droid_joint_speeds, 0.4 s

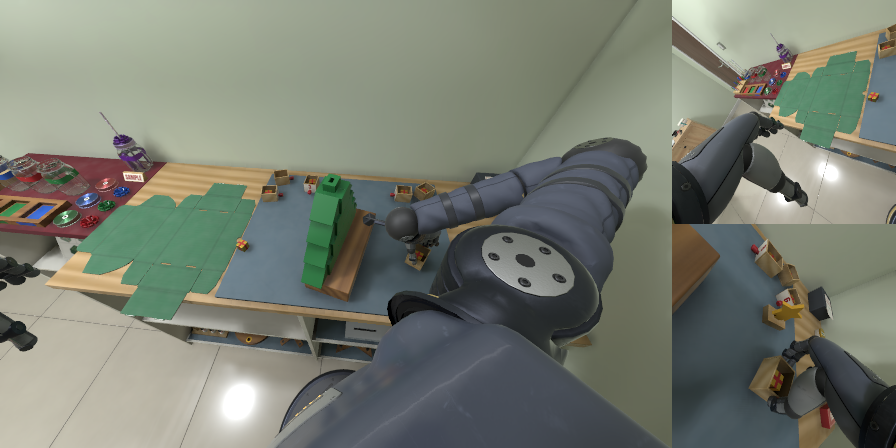R joints 84 96 -125 136 40 -99 123, 214 -475 63, -34 -6 -94, 21 -98 -2, 52, tips 15 13 124, 24 81 125, 6 81 125, -10 43 56, -22 41 51. L joints 112 56 -91 130 75 -85 75, 460 180 332, 0 0 -100, -100 0 0, 96, tips 15 12 123, 21 -106 124, 4 -106 125, -13 -107 122, -28 -104 102. Torso joints 755. Base. Head -42 50. Camera 108 -52 622, 48 -43 -77, -67 -74 0

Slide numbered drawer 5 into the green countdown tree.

[-0.03, -0.03, -0.03, -0.01, -0.04, 0.02, 0.06, 0.61, 0.001, 0.002, -0.002, 0.000, 0.000, 0.000, 0.000, 0.000, 0.000, 0.000, 0.000, 0.000, 0.000, 0.000, 0.000, 0.00, 0.00, 0.00, 0.00, 0.00, 0.00, 0.00, 0.00, 0.000, 0.000, 0.000, 0.000, 0.000, 0.000, 0.000, 0.000, 0.000, 0.000, 0.000, 0.000, 0.000, 0.000, 0.000, 0.000, 0.000, 0.000, 0.000, 0.00, 0.00]
